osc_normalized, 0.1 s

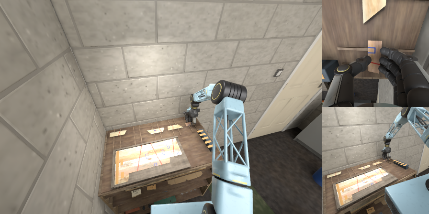R 859 -144 41, 0 0 -100, 98 19 0, 21, tips 0 -23 176, 30 21 178, 0 21 178, -30 21 178. Base. Camera 27 199 886, 79 -4 -61, -5 -100 0

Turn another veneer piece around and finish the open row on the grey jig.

[0.000, 0.000, 0.000, 0.000, 0.000, 0.000, 0.78, 0.000, 0.017, 0.000, 0.000, -0.028, 0.000, 0.000, -0.028, 0.000, 0.000, -0.028, 0.000, 0.000, 0.000, 0.000]
